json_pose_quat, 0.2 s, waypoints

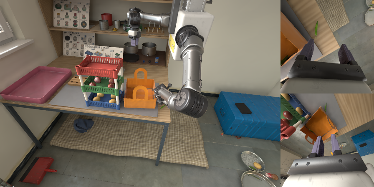R 357 -81 425, 0 0 -100, -49 -87 0, 24. L 111 250 122, -34 -33 -88, -70 71 0, 72. Base. Camera 307 997 813, -1 -77 -63, -100 -2 4
{"right": {"position": [0.357, -0.081, 0.425], "rotation": [0.001, 0.967, -0.255, 0.000], "gripper": 0.024}, "left": {"position": [0.111, 0.250, 0.122], "rotation": [0.228, 0.367, -0.897, 0.092], "gripper": 0.072}, "base": [0.000, 0.000, 0.000]}

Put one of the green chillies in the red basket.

{"left": {"position": [0.092, 0.233, 0.110], "rotation": [0.240, 0.373, -0.891, 0.099]}}
